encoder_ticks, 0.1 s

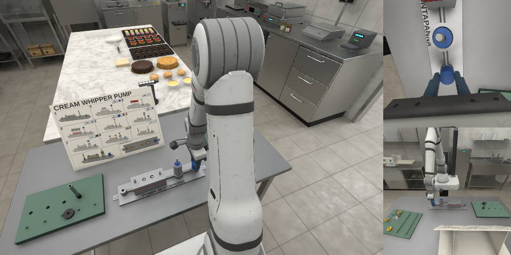R joints 11 23 132 0 25 79, 438 -72 58, 0 0 -100, 100 0 0, 33. Torso joints 578. Base. Camera 0 119 715, 68 -27 -68, -37 -93 0
2171,2313,3544,2043,2335,2951,33,578,0,0,2048

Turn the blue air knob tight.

2170,2314,3544,2043,2335,2955,43,578,0,0,2048
